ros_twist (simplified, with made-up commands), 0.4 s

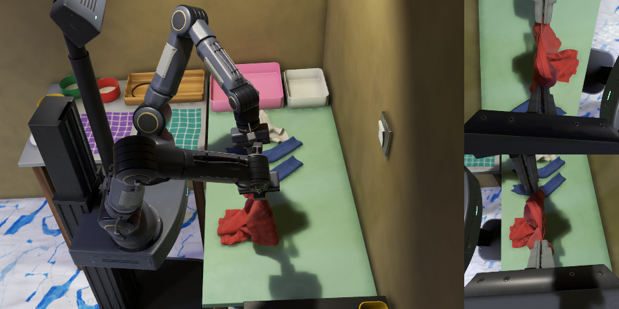R 436 -76 266, 0 50 -87, 99 11 6, 2. L 411 50 262, 12 -13 -98, -99 -14 -11, 4. Base. Camera 527 -1093 1368, -12 72 -68, 99 11 -6

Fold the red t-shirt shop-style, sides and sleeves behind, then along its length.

right_twist: {linear: {x: 0.129, y: 0.034, z: -0.125}, angular: {x: -0.06, y: -0.01, z: 0.01}}
right_gripper: {position: 0.000}
left_twist: {linear: {x: 0.126, y: 0.034, z: -0.125}, angular: {x: 0.02, y: 0.02, z: 0.00}}
left_gripper: {position: 0.000}
cmd_vel: {linear: {x: 0.000, y: 0.000}, angular: {z: 0.000}}
